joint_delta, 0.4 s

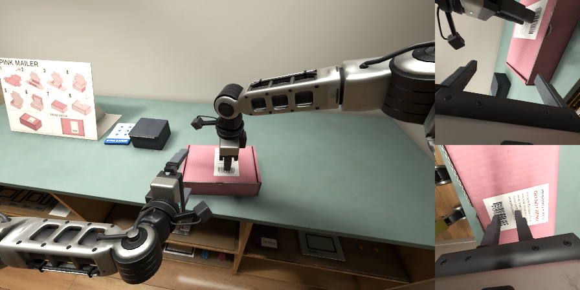R joints 97 13 -113 84 97 -69 -20, 471 -26 894, 4 0 -100, 100 -2 4, 28. L joints 44 42 -93 137 -30 -86 -1, 396 86 934, 94 -16 -30, -31 1 -95, 110. Torso joints 418. Base. Head 0 44. Camera 122 1 1296, 72 1 -69, 1 -100 0

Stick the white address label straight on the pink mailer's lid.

R483496495495488510502500 L502556507523506530511500
